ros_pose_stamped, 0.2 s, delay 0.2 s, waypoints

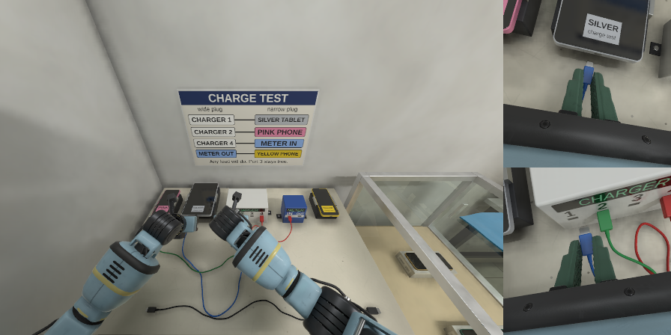R 517 68 68, 59 0 -81, 0 -100 0, 15. L 519 240 69, 64 1 -77, 1 -100 0, 11. Base. Camera 107 0 633, 81 0 -59, 0 -100 0
right_pose: {position: {x: 0.5172, y: 0.0676, z: 0.0679}, orientation: {x: 0.951, y: 0.001, z: 0.309, w: 0.002}}
right_gripper: {position: 0.0147}
left_pose: {position: {x: 0.5194, y: 0.2403, z: 0.0689}, orientation: {x: -0.940, y: -0.003, z: -0.340, w: 0.003}}
left_gripper: {position: 0.0111}
base: {forward: 0.0000, left: 0.0000, turn_left: 0.000}

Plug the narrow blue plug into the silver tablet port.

right_pose: {position: {x: 0.5222, y: 0.0786, z: 0.0619}, orientation: {x: 0.951, y: 0.001, z: 0.309, w: 0.000}}
right_gripper: {position: 0.0000}
left_pose: {position: {x: 0.5255, y: 0.2325, z: 0.0629}, orientation: {x: -0.940, y: -0.002, z: -0.341, w: 0.003}}
left_gripper: {position: 0.0001}
base: {forward: 0.0001, left: 0.0001, turn_left: 0.000}
